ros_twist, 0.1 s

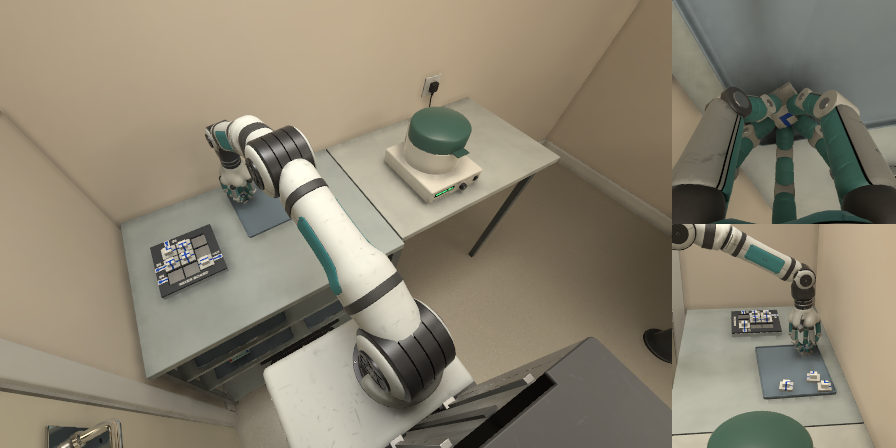R 774 91 31, 7 0 -100, -37 93 -3, 19, tips 0 -18 147, 16 -5 147, 10 15 146, -10 15 146, -17 -5 147. Base. Camera 8 151 790, 52 -29 -80, -49 -87 0

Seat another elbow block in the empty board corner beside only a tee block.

twist: {linear: {x: -0.002, y: 0.011, z: 0.095}, angular: {x: 0.00, y: 0.00, z: 0.00}}
gripper: {position: 0.004}
thumb: {thumb_x: 0.000, thumb_y: 0.000, thumb_z: 0.000}
index: {index_x: 0.000, index_y: 0.000, index_z: 0.000}
middle: {middle_x: 0.000, middle_y: 0.000, middle_z: 0.000}
ring: {ring_x: 0.000, ring_y: 0.000, ring_z: 0.000}
little: {little_x: 0.000, little_y: 0.000, little_z: 0.000}
cmd_vel: {linear: {x: 0.000, y: 0.000}, angular: {z: 0.00}}
